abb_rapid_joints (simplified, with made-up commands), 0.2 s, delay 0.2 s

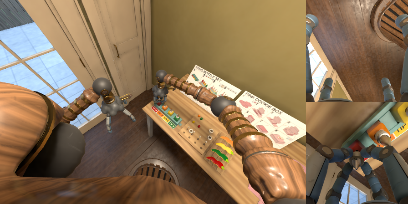R joints 4 61 -86 69 61 -83 -86, 677 134 110, 0 0 -100, -88 47 0, 31, tips 0 -25 180, 24 0 180, 1 25 180, -26 0 180. L joints -82 -52 77 147 58 -115 136, 365 341 268, -1 0 -100, 0 -100 0, 195, tips 0 110 179, 110 0 179, 0 -110 179, -110 0 179. Torso joints 523. Base. Camera 104 24 935, 53 16 -83, 29 -96 0
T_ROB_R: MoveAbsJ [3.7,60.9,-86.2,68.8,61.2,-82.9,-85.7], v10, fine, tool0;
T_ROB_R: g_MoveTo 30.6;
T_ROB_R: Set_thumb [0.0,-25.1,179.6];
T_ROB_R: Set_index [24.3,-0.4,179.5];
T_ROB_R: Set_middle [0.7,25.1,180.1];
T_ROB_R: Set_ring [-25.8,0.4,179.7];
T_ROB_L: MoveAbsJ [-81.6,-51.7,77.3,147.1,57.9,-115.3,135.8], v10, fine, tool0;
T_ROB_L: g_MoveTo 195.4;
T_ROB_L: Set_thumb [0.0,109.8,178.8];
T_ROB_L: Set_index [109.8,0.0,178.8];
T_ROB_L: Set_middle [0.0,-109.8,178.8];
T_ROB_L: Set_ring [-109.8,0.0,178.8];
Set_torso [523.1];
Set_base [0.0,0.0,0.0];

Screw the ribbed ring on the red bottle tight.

T_ROB_R: MoveAbsJ [3.0,57.4,-80.5,68.3,56.4,-85.9,-44.3], v150, fine, tool0;
T_ROB_R: g_MoveTo 12.6;
T_ROB_R: Set_thumb [0.0,-13.6,173.6];
T_ROB_R: Set_index [11.9,0.6,172.2];
T_ROB_R: Set_middle [-0.2,11.0,171.6];
T_ROB_R: Set_ring [-10.9,-0.8,171.5];
Set_base [-0.1,0.0,0.0];
